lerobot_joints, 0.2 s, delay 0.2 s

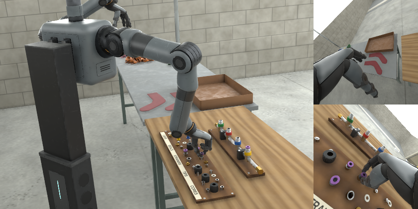R joints 7 87 -84 110 -25 -47 144, 306 -428 33, 0 -1 -100, 83 -55 1, 4, tips 16 32 123, 25 62 124, 6 44 72, -13 40 64. L joints 48 66 -19 123 63 -98 51, 561 230 530, 0 0 -100, -100 0 0, 96, tips 17 13 122, 29 -106 123, 6 -107 125, -18 -107 121. Torso joints 875. Base. Camera -1036 -1279 841, 73 59 -34, 61 -79 -7
{"right_j1.pos": 7.0, "right_j2.pos": 87.4, "right_j3.pos": -84.2, "right_j4.pos": 109.5, "right_j5.pos": -24.9, "right_j6.pos": -46.9, "right_j7.pos": 143.8, "right_grip.pos": 4, "right_thumb_x.pos": 16.2, "right_thumb_y.pos": 32.2, "right_thumb_z.pos": 123.1, "right_index_x.pos": 24.8, "right_index_y.pos": 61.6, "right_index_z.pos": 124.2, "right_middle_x.pos": 5.6, "right_middle_y.pos": 43.8, "right_middle_z.pos": 71.8, "right_ring_x.pos": -13.2, "right_ring_y.pos": 40.2, "right_ring_z.pos": 64.0, "left_j1.pos": 48.0, "left_j2.pos": 66.4, "left_j3.pos": -19.4, "left_j4.pos": 123.3, "left_j5.pos": 63.1, "left_j6.pos": -97.6, "left_j7.pos": 51.2, "left_grip.pos": 100, "left_thumb_x.pos": 17.0, "left_thumb_y.pos": 12.7, "left_thumb_z.pos": 122.0, "left_index_x.pos": 29.1, "left_index_y.pos": -106.0, "left_index_z.pos": 123.5, "left_middle_x.pos": 5.6, "left_middle_y.pos": -106.9, "left_middle_z.pos": 124.6, "left_ring_x.pos": -18.0, "left_ring_y.pos": -107.0, "left_ring_z.pos": 121.0, "t1.pos": 875.3, "forward.pos": 0.0, "left.pos": 0.0, "turn_left.pos": 0.0}

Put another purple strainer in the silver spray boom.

{"right_j1.pos": 7.3, "right_j2.pos": 92.2, "right_j3.pos": -83.0, "right_j4.pos": 113.7, "right_j5.pos": -23.4, "right_j6.pos": -46.1, "right_j7.pos": 143.0, "right_grip.pos": 0, "right_thumb_x.pos": 17.7, "right_thumb_y.pos": 39.2, "right_thumb_z.pos": 121.2, "right_index_x.pos": 23.9, "right_index_y.pos": 55.6, "right_index_z.pos": 122.3, "right_middle_x.pos": 5.6, "right_middle_y.pos": 43.8, "right_middle_z.pos": 67.6, "right_ring_x.pos": -13.2, "right_ring_y.pos": 40.2, "right_ring_z.pos": 59.8, "left_j1.pos": 48.0, "left_j2.pos": 66.4, "left_j3.pos": -19.4, "left_j4.pos": 123.3, "left_j5.pos": 63.1, "left_j6.pos": -97.5, "left_j7.pos": 51.2, "left_grip.pos": 100, "left_thumb_x.pos": 17.0, "left_thumb_y.pos": 12.7, "left_thumb_z.pos": 122.0, "left_index_x.pos": 29.1, "left_index_y.pos": -106.0, "left_index_z.pos": 123.5, "left_middle_x.pos": 5.6, "left_middle_y.pos": -106.9, "left_middle_z.pos": 124.6, "left_ring_x.pos": -18.0, "left_ring_y.pos": -107.0, "left_ring_z.pos": 121.0, "t1.pos": 875.3, "forward.pos": -0.1, "left.pos": 0.0, "turn_left.pos": 0.0}
